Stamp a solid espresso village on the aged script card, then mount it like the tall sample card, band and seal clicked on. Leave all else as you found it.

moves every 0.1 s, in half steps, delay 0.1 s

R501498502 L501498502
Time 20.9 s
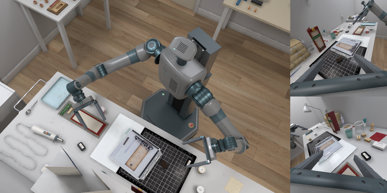C562 R437879402549554431414543473128e433891512 L573873354415552489489503599128e673907384

R501492502 L501492502
R501480502e500482498 L501480502e500480498
R501460502e500464498 L500460502e499462496
R500442502e499446498 L499442504e500444494
R499434504e499440498 L499434504e500438492
R499436504e499440498 L501436504e500438494
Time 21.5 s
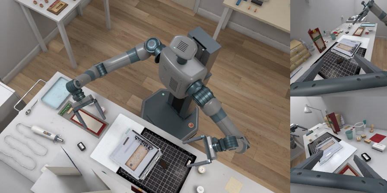C562 R437874402549554431414544473128e433887512 L572868354415552489489503599128e673902383

R501440504e500442498 L501440502e501440496
R501442502e500444498 L501442502e500444498
R501450502e502450500 L501450502e499450504
Re504462501 L500466502e498464508
L500482502
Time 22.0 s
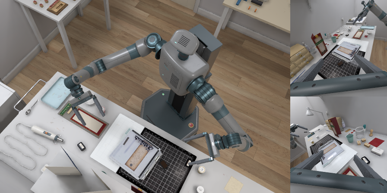C562 R437862402549554431414543473128e433875512 L573856354415552489489503599128e673891383

hold
R500496502
hold
hold
hold
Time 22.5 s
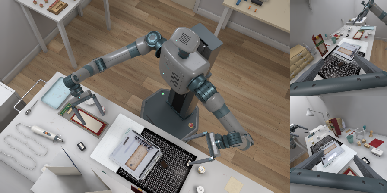C562 R437861402549554431414544473128e433873512 L572854354415552489489503599128e673888384

B500499502
B499495510
B498487524
B496479539
B495472552
B495467562
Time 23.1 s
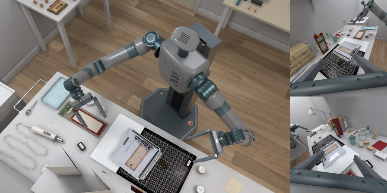C562 R441861397553554435416544467128e430873507 L579855358416552484483502598128e678888394

B495463570
B495461575
L500498502 B495460577
B495460576
B494462573
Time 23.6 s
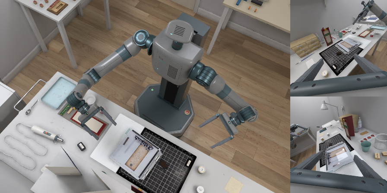C562 R460861382568554450427544447128e422873486 L604854379423552464459503591128e690888438

B495465566
B495470556
B496477544
B497484531
B499492517
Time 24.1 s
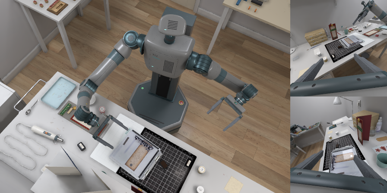C562 R478861373577554466440544433128e419873465 L620854402433552447440503580128e691888479

hold
hold
hold
hold
hold
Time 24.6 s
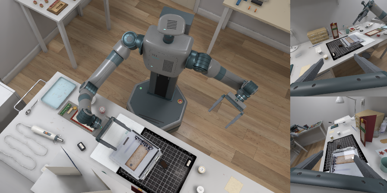C562 R482861372578554469442544431128e420873462 L622854404434552445437503578128e691888484

hold
hold
hold
Re491490504
Re475474510
Re461460517
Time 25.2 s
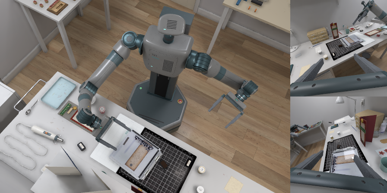C562 R482861372578554469442544431128e419872463 L622854405434552445437503578128e691888484

Re454450519
Re453446521
Re458446520
Re462446519
hold
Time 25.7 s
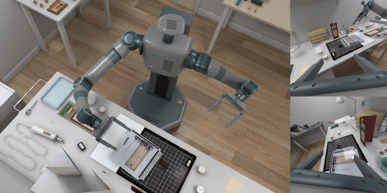C562 R482861372578554469442543431128e411863467 L622854405434552445437503578128e691888484

hold
hold
hold
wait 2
L498498501
L496498499
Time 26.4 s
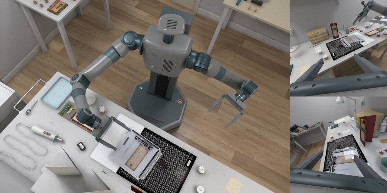C562 R482861372578554468442543431128e408859468 L622854405434552445437503578128e691888484

L491500496501500502500
L488502491501502504500e494506484
L484502488503502505500e493508478
L480504483502502507500e489508470
L475506477504502507500e490508467
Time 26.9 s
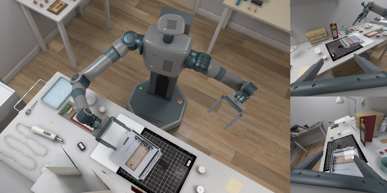C562 R482861372578554468442544431128e408859468 L620855403433551447438500578128e690889482

L469506474504504507500e488510464
L464508470506504508500e487510460
L458508469506504510500e483508454
L455510466508504510500e482510450
L450510463508506510500e481510446
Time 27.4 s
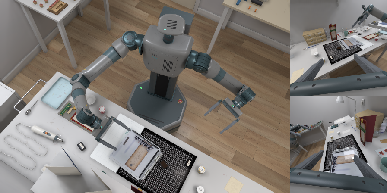C562 R482861372578554468442543431128e408859468 L614857397429550450440494580128e688891475

L444512461508506508500e478508441
L438512458508506508500e476506438
L434514459509508506500e473504434
L428514457509508506500e472502431
L424516458509508506500e470500431
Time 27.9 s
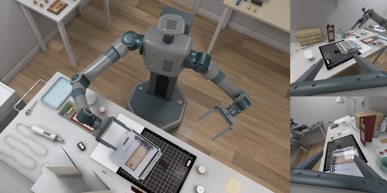C562 R482861372578554468442543431128e408859468 L602860388424548457444485582128e684892464

L420516457509508504500e471498429
L418518459510508502500e469494426
L415518460510506501500e468490424
L411520461511506499500
L410522463511506499500
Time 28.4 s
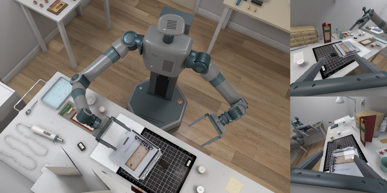C562 R482861372578554468442543431128e408859468 L586864380421550465449478583128e678892450

L410524465509506496500e467478426
L411526467508506494500e467476428
L415528470506506491500e468470430
L416532473507506489500e468468430
L420534474505504489500e467464434
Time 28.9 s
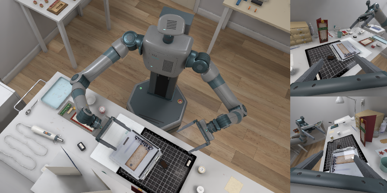C562 R482861372578554468442543431128e408859468 L569869372421555472452475584128e672887435

L426536473503504486500e467460434
L432536475504502484500e470460439
L438538476502502484500e471456441
L446538476502500484500e474456446
L453540476500500484500e477456451
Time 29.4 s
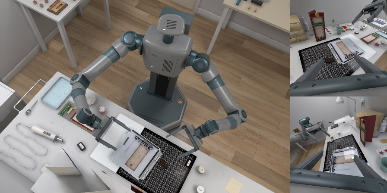C562 R482861372578554468442543431128e408859468 L554877367427563476452477584128e666880423

L461540476501498482500e477454453
L467540475499498481500e478454455
L475540477497498481500e481454460
L481538477496498483500e484454465
L487536476496496483500e487458470
